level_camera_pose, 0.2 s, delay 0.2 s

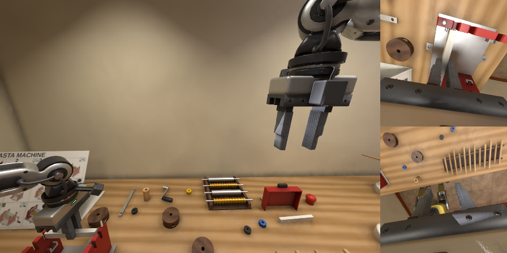R 206 96 232, 0 100 0, 100 0 3, 48. L -347 402 282, 0 100 0, 2 0 -100, 11. Base. Head -2 15. Camera 1366, 0 26 96, 100 0 0
R552524308500600500600500503048 L413600321500600500502500400011 B500500500 E500500

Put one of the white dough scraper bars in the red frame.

L413610321500600500503500400000
